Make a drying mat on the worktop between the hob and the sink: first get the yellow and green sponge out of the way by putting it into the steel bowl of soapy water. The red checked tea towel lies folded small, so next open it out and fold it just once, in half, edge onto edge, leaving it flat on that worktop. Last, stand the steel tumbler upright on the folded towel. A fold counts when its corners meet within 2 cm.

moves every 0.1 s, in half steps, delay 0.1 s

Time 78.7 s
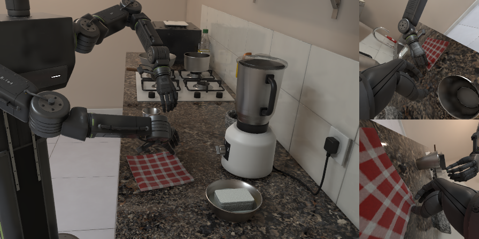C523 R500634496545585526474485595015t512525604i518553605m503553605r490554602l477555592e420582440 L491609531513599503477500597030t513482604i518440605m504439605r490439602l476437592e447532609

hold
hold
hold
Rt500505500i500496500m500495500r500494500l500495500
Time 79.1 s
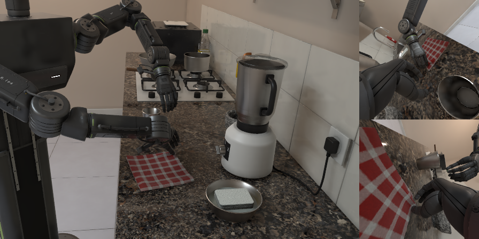C523 R500634496545585526475485595015t512525604i518553605m503553605r490554602l477555592e420582440 L491609531513599503477500597030t513482604i518440605m504439605r490439602l476437592e447532609

R496500499
Ri500496500m500495500r500494500l500495500
Rt500504500i500496500m500495500r500494500l500495500
Rt500504500i500496500m500495500r500494500l500495500
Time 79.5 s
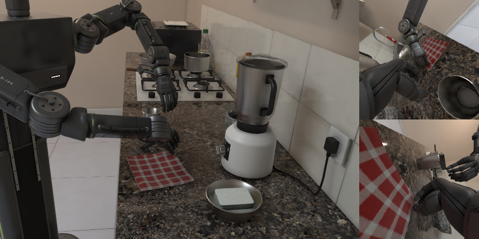C523 R500634496545585526475485595006t512530604i518549605m503548605r490547603l476550592e420582440 L491609531513599503477500597030t513482604i518440605m504439605r490439602l476437592e447532609

Rt500504500i500495500m500494500r500494500l500495500
Rt500504500i500495500m500494500r500494499l501495500
Rt500504500i500495499m500494499l501494500
R498492498t500505500i500494498
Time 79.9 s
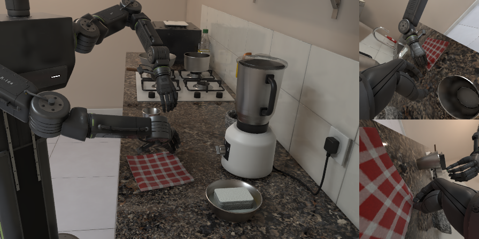C523 R500634496545585526475485595000t512534605i518544606m503541606r489540602l477543592e420582440 L491609531513599503477500597030t513482604i518440605m504439605r490439602l476437592e447532609

R497484496t500506500r500499500
R497474494t500507499e504482486
R495468491m501498500
R493464489
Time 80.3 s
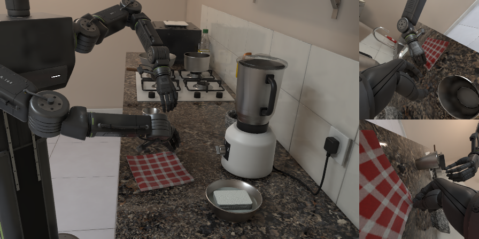C523 R500633495545585526474485595000t512535606i519542605m503540606r489538602l477540592e420581439 L491609531513599503477500597030t513482604i518440605m504439605r490439602l476437592e447532609

R491466489i499497499
R493474491
Rt501502499i499501501m500502499r500504500l500504500
hold
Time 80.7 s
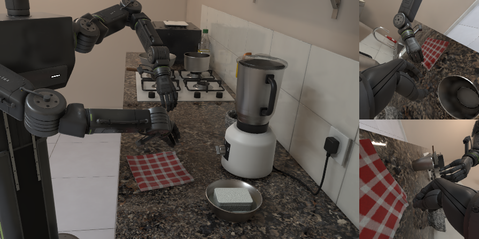C523 R499627494545585526475485596000t512535606i518543605m504540607r489538602l477540592e420578434 L491609531513599503477500597030t513482604i518440605m504439605r490439602l476437592e447532609

hold
Rt500503499i500498499m500500499
Rm500499499
Rt501504498
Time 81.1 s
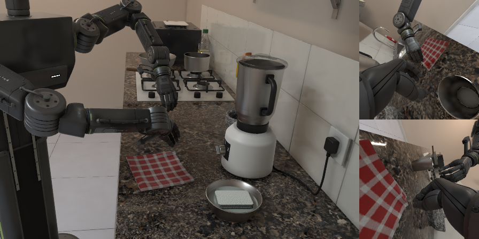C523 R499627494545585526475485595000t512535605i518544606m504542606r489542602l477544592e420578434 L491609531513599503477500597030t513482604i518440605m504439605r490439602l476437592e447532609

Rt501505498
Ri499498499
Rt501505499i499497499
hold
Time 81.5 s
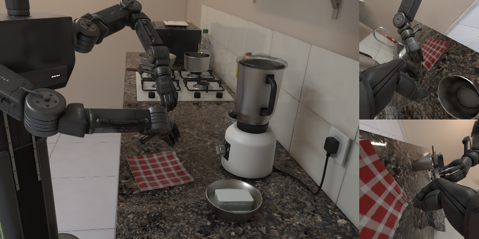C523 R499627494545585526475485595000t512536605i518544606m503542605r489542602l477544592e420578434 L491609531513599503477500597030t513482604i518440605m504439605r490439602l476437592e447532609

hold
Rt501504499
Ri500497499
hold
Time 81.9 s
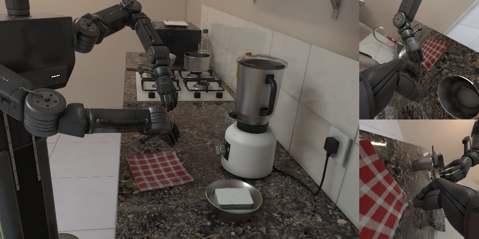C523 R499627494545585526474485595000t512536605i518544606m503542605r489542602l477544592e420578434 L491609531513599503477500597030t513482604i518440605m504439605r490439602l476437592e447532609

hold
hold
hold
hold
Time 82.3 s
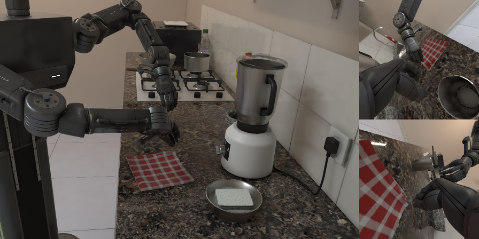C523 R499627494545585526474485595000t512536605i518544606m503542605r489542602l477544592e420578434 L491609531513599503477500597030t513482604i518440605m504439605r490439602l476437592e447532609

hold
hold
hold
hold
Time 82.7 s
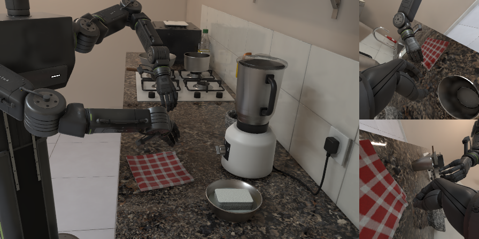C523 R499627494545585526474485595000t512536605i518544606m503542605r489542602l477544592e420578434 L491609531513599503477500597030t513482604i518440605m504439605r490439602l476437592e447532609

hold
hold
hold
hold
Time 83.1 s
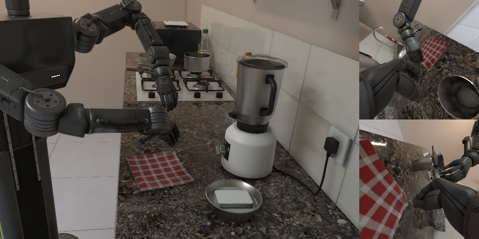C523 R499627494545585526474485595000t512536605i518544606m503542605r489542602l477544592e420578434 L491609531513599503477500597030t513482604i518440605m504439605r490439602l476437592e447532609

hold
hold
hold
hold
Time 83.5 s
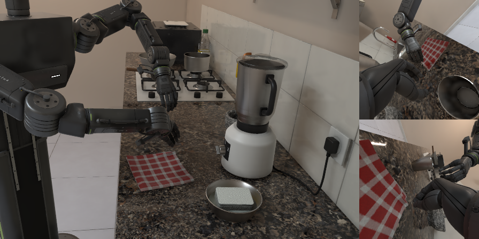C523 R499627494545585526474485595000t512536605i518544606m503542605r489542602l477544592e420578434 L491609531513599503477500597030t513482604i518440605m504439605r490439602l476437592e447532609

hold
hold
hold
R497518506i500498499
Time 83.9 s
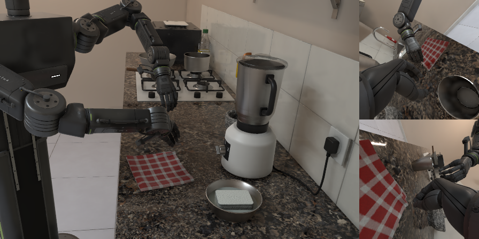C523 R499627494545585526474485595000t512536605i518544606m503542605r489542602l477544592e420578434 L491609531513599503477500597030t513482604i518440605m504439605r490439602l476437592e447532609

R498536512t500499499i500501500m500503500r500504500l499504500
R498546514t500492500i500509501m500508501r500509500l500506500
R498542512t500488500i500510501m500512501r500507500l499511500
R497528506i500508500m500509500r500508500l500509500
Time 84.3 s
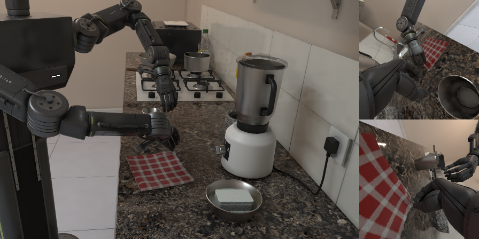C523 R499632495545585526474485595003t512532605i518549606m503547606r489548602l477548592e420580437 L491609531513599503477500597030t513482604i518440605m504439605r490439602l476437592e447532609

Ri500504499r500506500l500506500
hold
Rl500501500
hold
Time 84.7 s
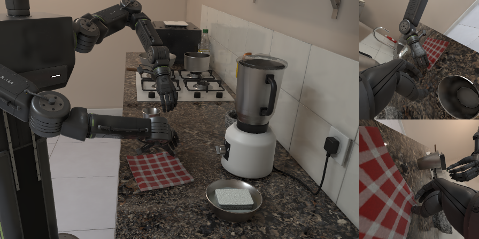C523 R499635496545585526474485595017t512524605i518555605m503554605r489555602l477556592e420582440 L491609531513599503477500597030t513482604i518440605m504439605r490439602l476437592e447532609

hold
Rt500506500i500495500m500495500r500496500l500495500
hold
Rt500506500i500494500m500494500r500495500l500494500
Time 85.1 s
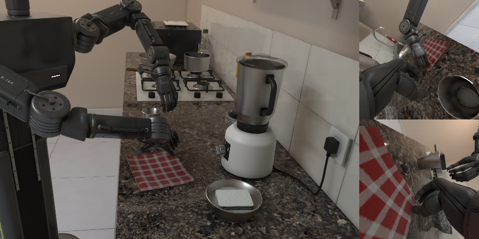C523 R500635496545585526474485595012t512527605i518552606m503552606r489553602l476554592e420582440 L491609531513599503477500597030t513482604i518440605m504439605r490439602l476437592e447532609

Rt500506500i500494500m500494500r500495500l500494500
Rt500506500i500494500m500494500r500495500l500494500
Rt500506500i500494500m500494500r500495500l501494500
Rt500506500i500493499m500494500r500495500l501494500
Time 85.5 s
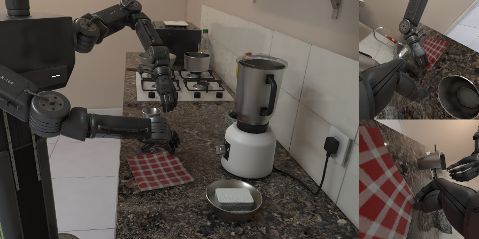C523 R500635496545585526474485595000t512534605i518546606m503545606r489547602l476546592e420582440 L491609531513599503477500597030t513482604i518440605m504439605r490439602l476437592e447532609

Rt500507499i499493498m500494499r500495500l500494500
Rt501509497m500498498r500493500
Rt502518494i498489496m500495498r500495500
Rt503525490i498485494m501494497
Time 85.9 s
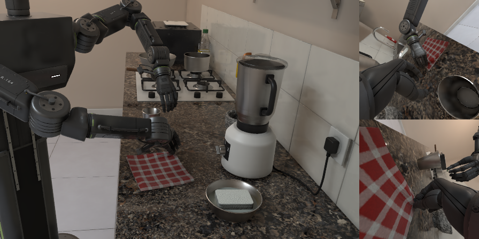C523 R500635496545585526475485595000t512535606i518544606m503540605r489540602l476540592e420582440 L491609531513599503477500597030t513482604i518440605m504439605r490439602l476437592e447532609

hold
hold
Rm500494497
hold
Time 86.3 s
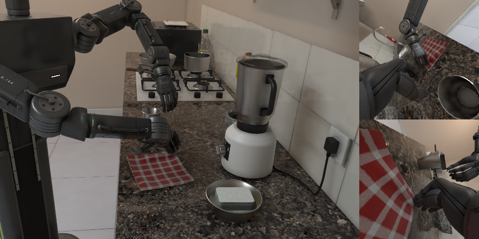C523 R500635496545585526475485595000t513541604i520539605m504540606r489538602l476540592e420582440 L491609531513599503477500597030t513482604i518440605m504439605r490439602l476437592e447532609

hold
hold
hold
R496496499
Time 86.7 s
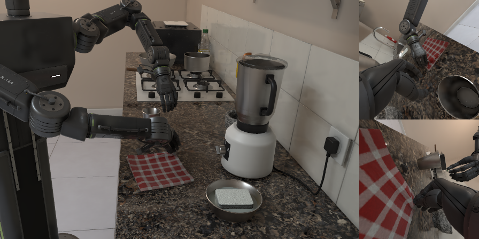C523 R500635496545585526475485595000t512543604i520539604m502540606r489538602l476540592e420582440 L491609531513599503477500597030t513482604i518440605m504439605r490439602l476437592e447532609

R496490497
R497484496
R497476496
R497476496
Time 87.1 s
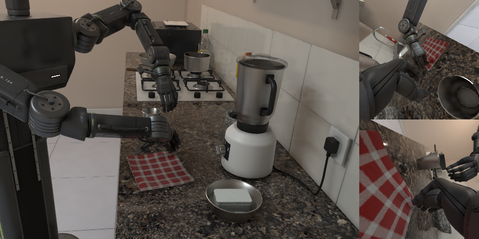C523 R500634495545585526475485596000t512543604i520539604m502540606r489538602l476540592e420581439 L491609531513599503477500597030t513482604i518440605m504439605r490439602l476437592e447532609

R496482497
hold
hold
hold
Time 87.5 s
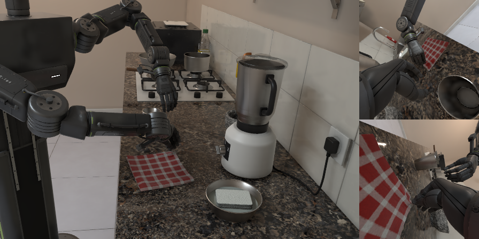C523 R499631495545585526475485595000t512543604i520539604m502540606r489538602l476540592e420580437 L491609531513599503477500597030t513482604i518440605m504439605r490439602l476437592e447532609

Rt501494501i498503501m501502500r500504500l500504500
hold
hold
Rt501495501i500501500
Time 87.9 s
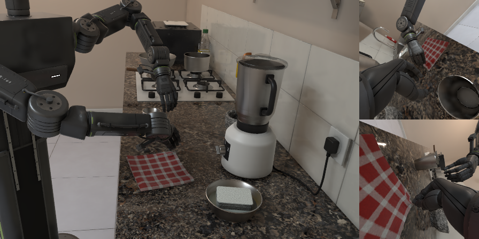C523 R499631495545585526474485595000t511541603i518541605m503542606r489541602l477543592e420580437 L491609531513599503477500597030t513482604i518440605m504439605r490439602l476437592e447532609

Rt501496501
Rt500496501i501502501
Rt500496501m500501500
Ri501503501
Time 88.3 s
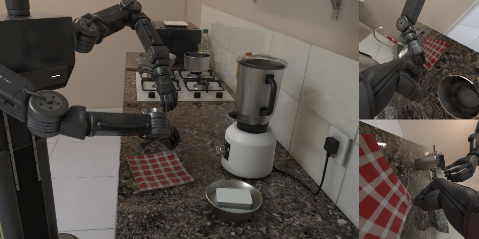C523 R499631495545585526475485595000t511540603i519540605m503542606r489542602l476543592e420580437 L491609531513599503477500597030t513482604i518440605m504439605r490439602l476437592e447532609

Rt499496500m499501500
hold
Rt499497500i501502500
Rt499499500
